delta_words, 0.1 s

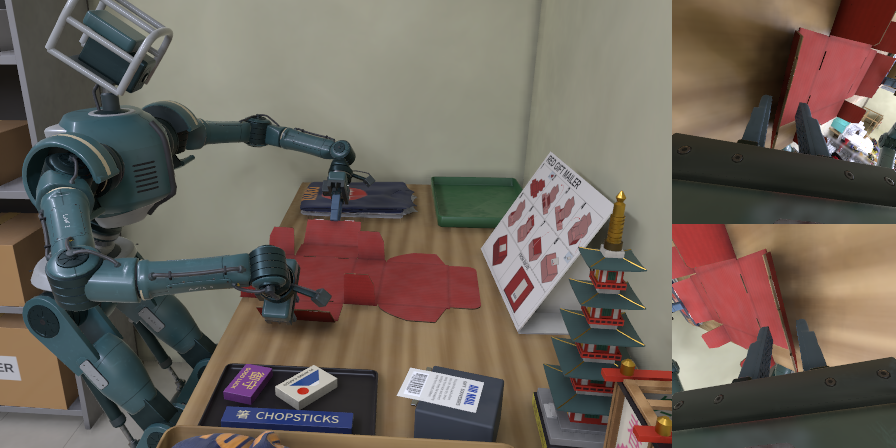R -92 562 1046, 12 72 68, -12 69 -71, 28. L -7 561 1546, -11 72 -69, -12 -70 -71, 29. Base. Camera 617, 0 35 94, 100 1 0

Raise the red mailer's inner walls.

R down 3 away 3 tipaway 0 L down 4 near 3 tipaway 0 B500500500
